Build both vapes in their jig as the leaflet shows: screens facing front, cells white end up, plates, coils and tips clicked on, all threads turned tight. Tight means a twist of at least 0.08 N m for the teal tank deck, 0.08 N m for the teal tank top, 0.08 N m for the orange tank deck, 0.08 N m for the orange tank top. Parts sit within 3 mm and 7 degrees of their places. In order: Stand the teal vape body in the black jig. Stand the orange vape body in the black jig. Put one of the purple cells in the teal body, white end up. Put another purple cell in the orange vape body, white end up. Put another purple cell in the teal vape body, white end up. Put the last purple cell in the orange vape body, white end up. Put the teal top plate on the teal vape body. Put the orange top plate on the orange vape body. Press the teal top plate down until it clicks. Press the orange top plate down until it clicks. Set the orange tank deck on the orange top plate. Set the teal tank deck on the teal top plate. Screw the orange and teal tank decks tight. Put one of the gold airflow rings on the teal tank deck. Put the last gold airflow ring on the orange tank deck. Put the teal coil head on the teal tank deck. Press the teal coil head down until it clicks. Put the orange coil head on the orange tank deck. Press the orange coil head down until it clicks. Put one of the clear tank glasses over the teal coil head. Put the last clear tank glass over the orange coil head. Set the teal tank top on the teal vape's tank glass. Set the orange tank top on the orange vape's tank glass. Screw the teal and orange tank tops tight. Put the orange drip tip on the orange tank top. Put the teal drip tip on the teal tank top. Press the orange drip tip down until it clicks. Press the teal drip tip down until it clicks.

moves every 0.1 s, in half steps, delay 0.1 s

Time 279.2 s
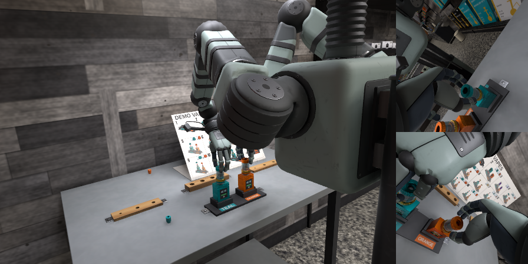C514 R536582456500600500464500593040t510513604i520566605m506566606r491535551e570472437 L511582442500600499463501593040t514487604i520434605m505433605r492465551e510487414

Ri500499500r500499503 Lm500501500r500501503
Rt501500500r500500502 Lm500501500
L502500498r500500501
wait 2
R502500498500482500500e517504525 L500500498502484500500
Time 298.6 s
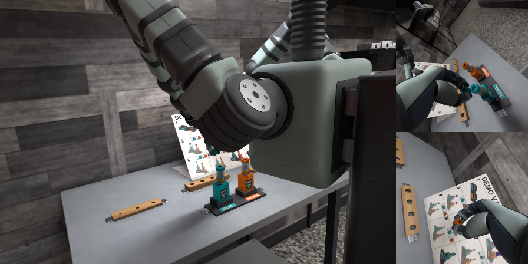C514 R530566506499600500412499548008t513529604i520550605m505549605r491536547e596470469 L514566437500600499424499435008t513470604i520450605m505450604r492464547e474468376

B473490444
B479492455
B486495469
B493497484
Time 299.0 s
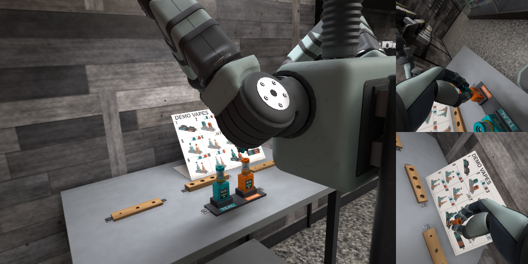C514 R559566505499600500420499560008t513529604i520550605m505549605r491536547e618470459 L533566439500600500415499447008t513470604i520450605m505450604r492464547e484468384

R494500498
hold
hold
R504496496500500500500
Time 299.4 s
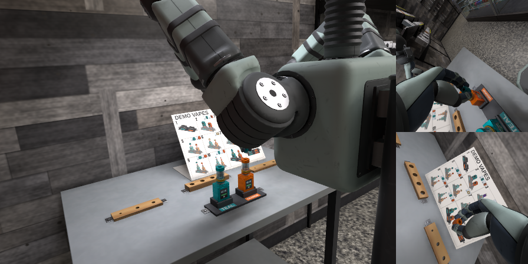C514 R557566505500600500420500560008t513529604i520550605m505549605r491536547e619470459 L532567439500600499416500447008t513470604i520450605m505450604r492464547e485468385

hold
hold
hold
hold
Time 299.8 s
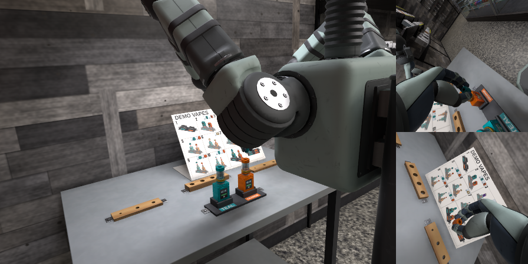C514 R559566505500600500420500560008t513529604i520550605m505549605r491536547e619470459 L533566439500600500415500447008t513470604i520450605m505450604r492464547e485468385

hold
hold
R493500478 L483502489500498500500
R482502455 L459508482500496500500
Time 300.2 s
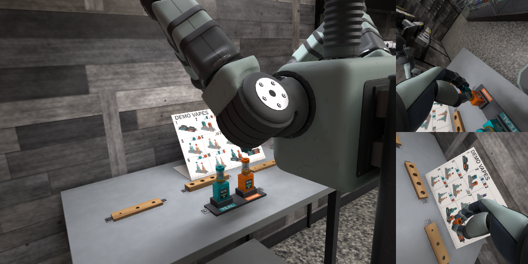C514 R558566504500600500420500560008t513529604i520550605m505549605r491536547e619469458 L531567438500600499416500446008t513470604i520450605m505450604r492464547e484468384

R468504428500502500500 L429514474500492500500
R457506408 L408520467502490500500
R452508395500502500500 L394524462502488500500
R452510389 L390524462500486500500
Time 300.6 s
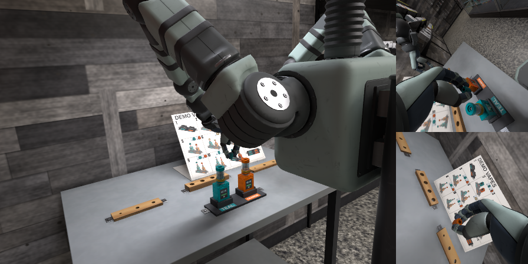C514 R550568487500600500421500561008t513529604i520550605m505549605r491536547e611465454 L514571433500600500420500440008t513470604i520450605m505450604r492464547e475471375

R454510387500502500500 L392524462500486500500
R454510389 L392524464500488500500t500490497i500504499
R455512397498502500500 L392524464500488500500
R461516408 L394524464500488502500
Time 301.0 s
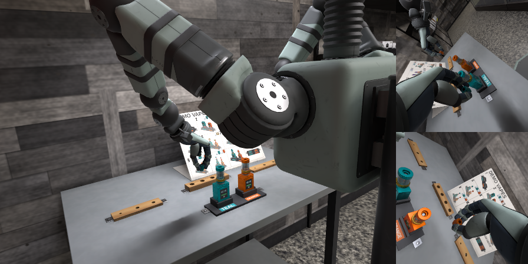C514 R540570464500600500422500562008t513529604i520550605m505549605r491536547e593461444 L490576425501600500426501433008t513470604i520450605m505450604r492464547e466476363

R475524437 L400522467500488502500
R490530467t502509497 L410520469500488502500
R499522488 L433516478500490500500
L457510486500494500500
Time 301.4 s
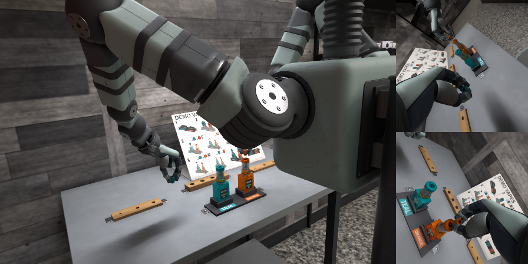C514 R536576455501600500422501562008t513529604i520550605m505549605r491536547e582463440 L471581418500600501431501427008t513470604i521450605m506450604r492464547e461480355

L480504493
L494498496
L502498498
hold
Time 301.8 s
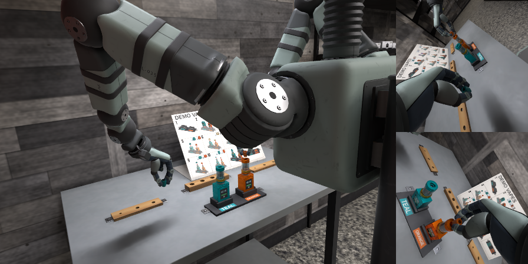C514 R536576455500600500422500562008t513529604i520550605m505549605r491536547e582463440 L468581417500600501432501427008t513470604i521450605m506450604r492464547e461481354

hold
hold
R506500502 L504498500
R508500502 L506496500
hold
